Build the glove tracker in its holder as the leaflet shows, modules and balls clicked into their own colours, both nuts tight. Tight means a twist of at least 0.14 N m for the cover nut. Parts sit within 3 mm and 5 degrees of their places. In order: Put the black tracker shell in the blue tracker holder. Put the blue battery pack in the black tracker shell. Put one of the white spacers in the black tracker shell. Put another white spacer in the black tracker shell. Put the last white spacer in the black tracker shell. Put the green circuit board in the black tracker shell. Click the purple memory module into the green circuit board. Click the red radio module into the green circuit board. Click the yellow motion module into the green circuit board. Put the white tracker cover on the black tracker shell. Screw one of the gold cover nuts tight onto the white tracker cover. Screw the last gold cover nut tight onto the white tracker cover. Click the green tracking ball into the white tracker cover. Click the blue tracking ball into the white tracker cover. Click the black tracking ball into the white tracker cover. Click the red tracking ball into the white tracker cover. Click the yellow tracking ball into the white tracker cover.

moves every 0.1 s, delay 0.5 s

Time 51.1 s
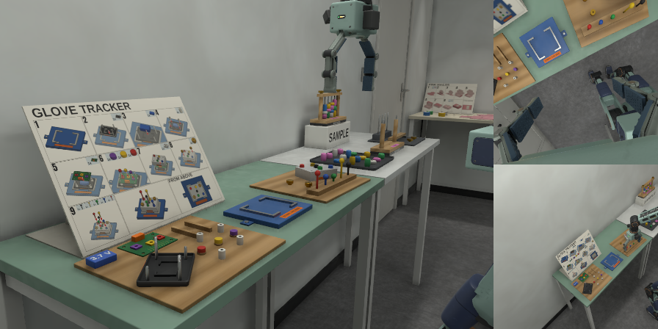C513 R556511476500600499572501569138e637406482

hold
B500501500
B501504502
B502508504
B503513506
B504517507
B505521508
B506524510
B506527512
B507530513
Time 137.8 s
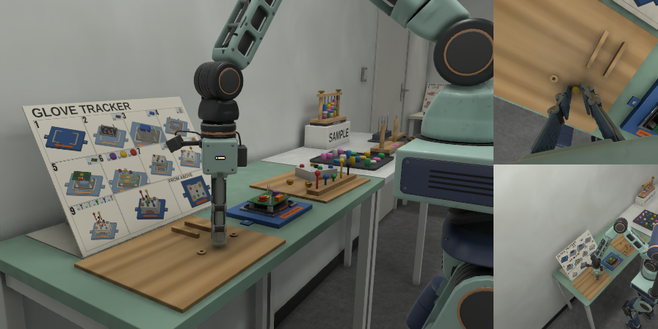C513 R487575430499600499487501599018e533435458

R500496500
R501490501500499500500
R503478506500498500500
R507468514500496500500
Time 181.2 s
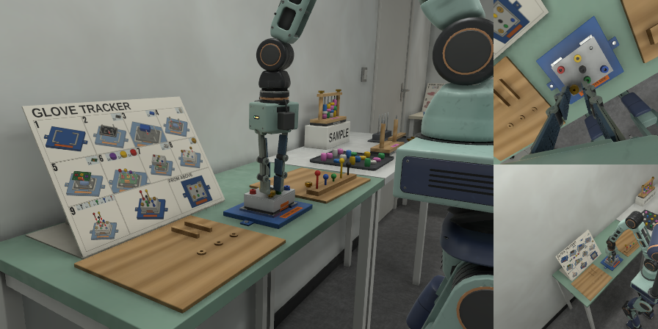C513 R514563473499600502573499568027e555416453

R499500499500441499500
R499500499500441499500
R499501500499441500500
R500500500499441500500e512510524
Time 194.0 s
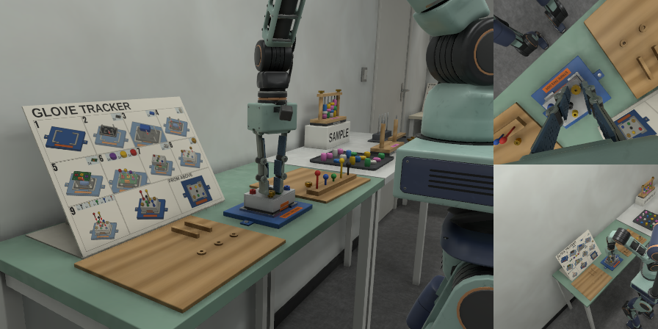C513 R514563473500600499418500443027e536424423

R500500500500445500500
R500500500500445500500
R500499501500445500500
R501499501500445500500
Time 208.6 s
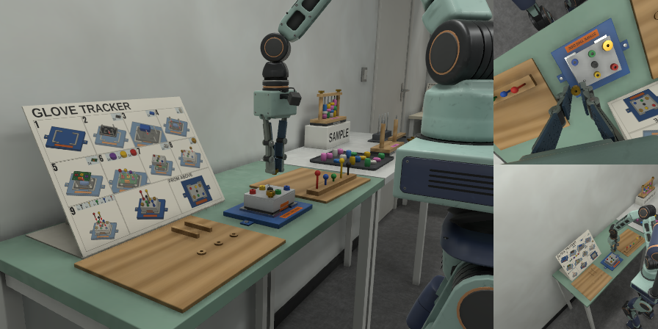C513 R517558498500600499432499426019e576424482

hold
R500501500
hold
hold
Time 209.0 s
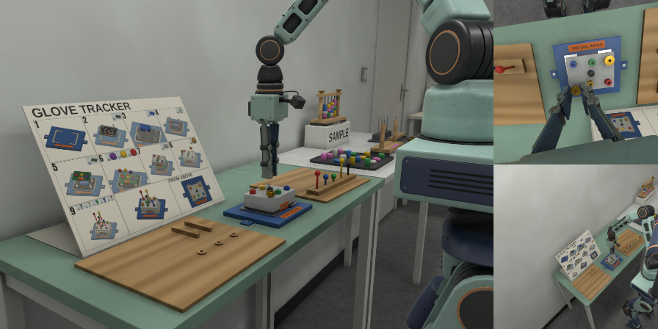C513 R514560494501600499457500410019e574426484

hold
R500501500
R500503500
R500504500
R500504501
R500504500
R500504500
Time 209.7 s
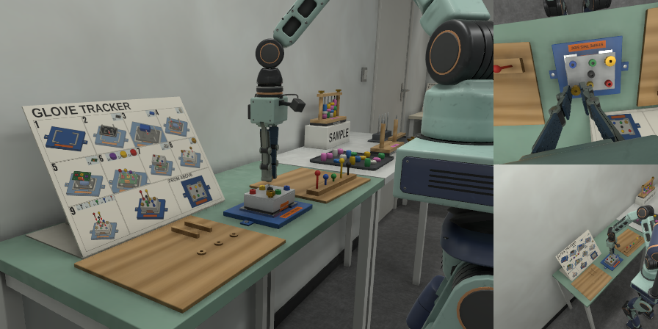C513 R514561494501600499457500410019e574427485

hold
R500501500
hold
hold
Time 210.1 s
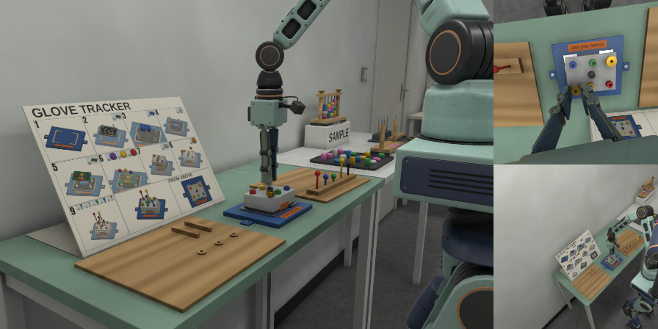C513 R514563494501600499457500410019e573428486

R500501500500514500504
R500501500500531500500
R499501500500546500500
R499501500500555500500
R499501500500559500500
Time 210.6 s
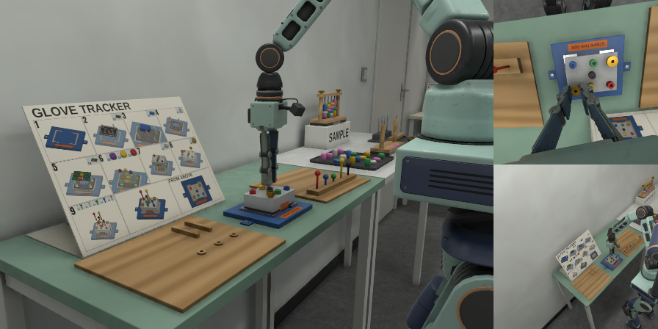C513 R514564494501600499457500410019e572428486

R498501501501560500500
R498501501501559500500
R498501501500559500500
R499501501500560500500
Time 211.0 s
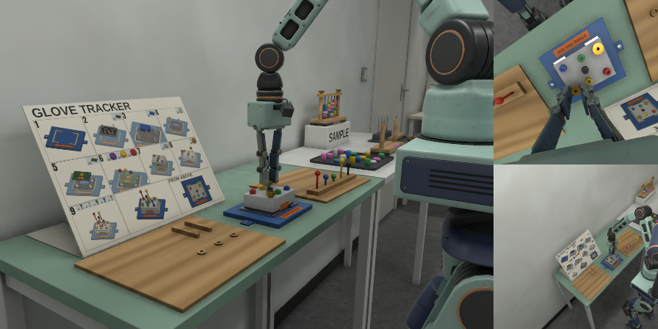C513 R514564494500600498418499443020e570427483

R499501502500560500500
R499501502500559500500
R499501502500559500500
R499501503501559499500
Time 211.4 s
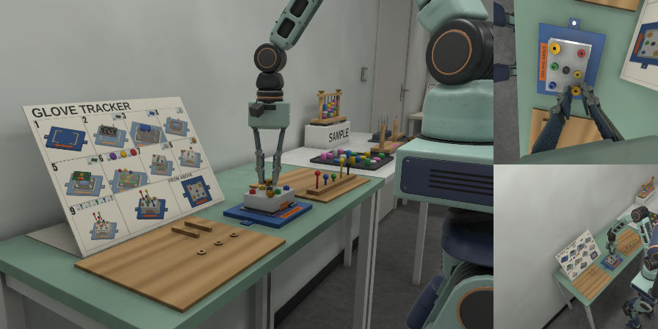C513 R513564494499600499404499527020e564423476

R500501503500560499500
R500501503500559500500
R501501503501560500500
R501501502501560499500
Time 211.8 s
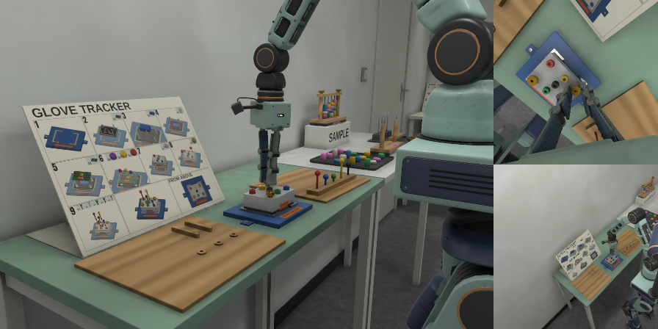C513 R513564495498600499461500592020e559422469

R501501502500559499500
R501501501500560500500
R501501501500560500500
R501501501500559499500
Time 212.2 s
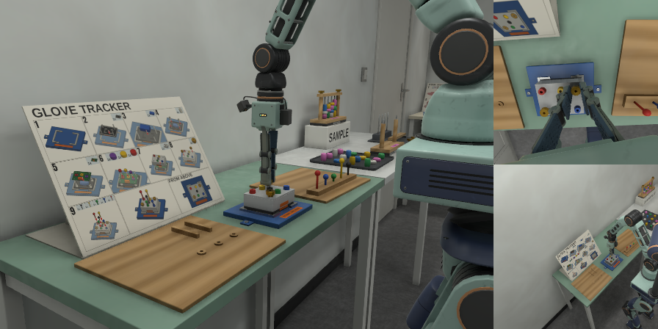C513 R513564495499600500548501588020e553421463

R501502500500560499500
R502502500500560499500
R501502500500559499500
R501502499500559499500
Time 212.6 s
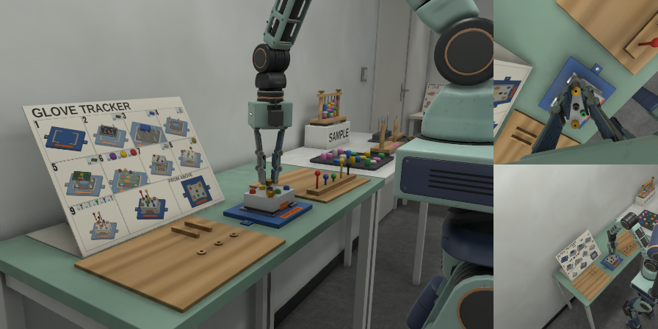C513 R514564496499600501598501518020e547422456

R501502499500559498500
R500502499499559498500
R500502499499559499500
R500502499500559499500
